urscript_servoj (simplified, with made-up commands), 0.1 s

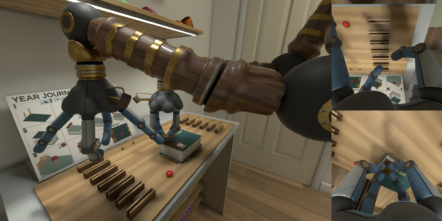R joints -19 19 -18 83 6 -100 138, 586 74 896, 0 0 -100, -19 -98 0, 19, tips 0 -19 179, 19 1 178, 0 20 178, -20 0 178. L joints -18 11 33 103 -7 -112 -62, 586 334 956, -1 0 -100, -71 71 1, 38, tips 0 29 163, 146 0 158, 0 -29 163, -146 0 157. Torso joints 577. Base. Camera 249 504 1168, 59 -75 -30, -79 -61 -1
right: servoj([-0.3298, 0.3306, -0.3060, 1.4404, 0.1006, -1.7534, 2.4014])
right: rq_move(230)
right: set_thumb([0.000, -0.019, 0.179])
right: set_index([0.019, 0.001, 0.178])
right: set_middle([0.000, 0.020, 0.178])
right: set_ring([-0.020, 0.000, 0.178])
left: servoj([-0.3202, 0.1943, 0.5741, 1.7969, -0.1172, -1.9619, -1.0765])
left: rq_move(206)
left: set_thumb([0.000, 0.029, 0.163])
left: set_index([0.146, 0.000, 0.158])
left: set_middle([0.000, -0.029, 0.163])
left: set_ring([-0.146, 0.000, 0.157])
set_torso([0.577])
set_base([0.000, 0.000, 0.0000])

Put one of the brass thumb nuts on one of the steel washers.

right: servoj([-0.3289, 0.3313, -0.3068, 1.4382, 0.1011, -1.7535, 2.3954])
right: rq_move(249)
right: set_thumb([0.000, -0.012, 0.175])
right: set_index([0.010, 0.000, 0.173])
right: set_middle([-0.001, 0.009, 0.172])
right: set_ring([-0.010, -0.001, 0.173])
set_base([0.000, 0.000, 0.0003])
